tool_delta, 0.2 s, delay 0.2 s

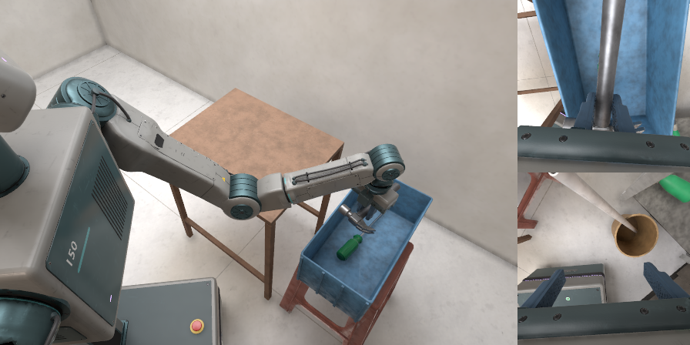R 93 920 88, 0 100 0, 10 0 -99, 110. L 293 805 529, 0 100 0, 63 0 -78, 22. Camera 1486, -1 77 64, 100 1 0

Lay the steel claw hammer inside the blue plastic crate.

R500500500500500500500 L457557509500500486478
